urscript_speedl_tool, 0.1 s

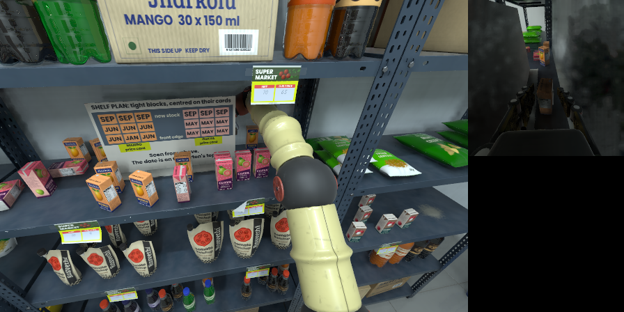R -180 309 637, -89 44 -15, -16 1 99, 53. Base. Head -10 32. Camera 400, 0 53 85, 100 0 0

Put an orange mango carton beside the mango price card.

speedl(in_tool([-0.008, -0.002, 0.038, -0.09, 0.00, 0.01]), a=5)
rq_move(152)
set_base([0.000, 0.000, 0.00])
set_head([0.00, 0.00])
